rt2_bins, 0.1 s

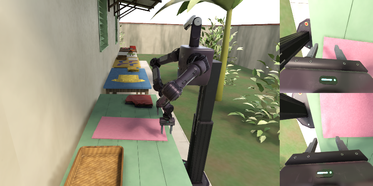R 221 -155 873, -3 0 -100, 100 -1 -3, 63. L 231 157 873, -3 0 -100, 100 -1 -3, 56. Base. Camera 493 1312 1625, -4 -94 -35, -100 3 3

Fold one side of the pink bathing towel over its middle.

0 128 129 133 127 126 127 109 128 127 133 129 126 127 125 128 128 128
